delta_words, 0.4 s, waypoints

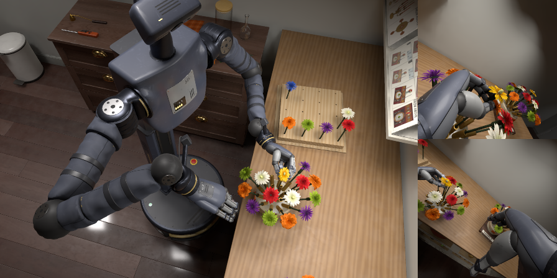R 1 836 318, 0 100 -1, 98 0 -20, 96, tips 15 -12 123, 21 106 124, 4 106 125, -13 107 122, -28 104 102. L 254 1026 489, -14 13 -98, -99 4 15, 3, tips 15 -38 124, 24 -56 125, 6 -56 125, -10 -43 56, -22 -42 51. Base. Camera 2076, -1 84 54, 100 1 0

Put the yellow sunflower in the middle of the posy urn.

R right 0 tipaway 0t500500500 L down 10 tipaway 0 close 3t501491497i499505498m500504498r500500500l500500500 B500500500
